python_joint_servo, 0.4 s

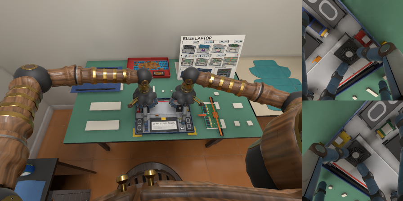R joints 69 65 -111 121 58 -86 -24, 510 -274 33, 0 1 -100, 14 99 1, 34, tips 0 -25 177, 116 0 177, 0 28 178, -116 0 177. L joints 19 74 -109 103 70 -76 -9, 543 -55 33, 0 0 -100, 14 99 0, 34, tips 0 25 177, 119 0 176, 0 -28 178, -115 0 177. Torso joints 387. Base. Head -10 58. Camera 104 -14 817, 52 -9 -85, -17 -98 0
right.servo_j([1.213, 1.140, -1.937, 2.118, 1.020, -1.505, -0.426])
right.gripper.move(0.034)
right.move_thumb(0.000, -0.025, 0.177)
right.move_index(0.116, 0.000, 0.177)
right.move_middle(0.000, 0.028, 0.178)
right.move_ring(-0.116, 0.000, 0.177)
left.servo_j([0.335, 1.291, -1.894, 1.802, 1.216, -1.334, -0.157])
left.gripper.move(0.034)
left.move_thumb(0.000, 0.025, 0.177)
left.move_index(0.119, 0.000, 0.176)
left.move_middle(0.000, -0.028, 0.178)
left.move_ring(-0.115, 0.000, 0.177)
torso.move(0.387)
base.move(0.000, 0.000, 0.000)
head.move(-0.175, 1.013)

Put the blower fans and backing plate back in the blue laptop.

right.servo_j([1.211, 1.139, -1.940, 2.114, 1.017, -1.504, -0.427])
right.gripper.move(0.046)
right.move_thumb(0.000, -0.035, 0.178)
right.move_index(0.139, 0.000, 0.164)
right.move_middle(0.000, 0.035, 0.178)
right.move_ring(-0.137, 0.000, 0.165)
left.servo_j([0.332, 1.291, -1.895, 1.800, 1.216, -1.335, -0.156])
left.gripper.move(0.046)
left.move_thumb(0.000, 0.035, 0.179)
left.move_index(0.141, 0.000, 0.162)
left.move_middle(0.000, -0.035, 0.179)
left.move_ring(-0.137, 0.000, 0.165)
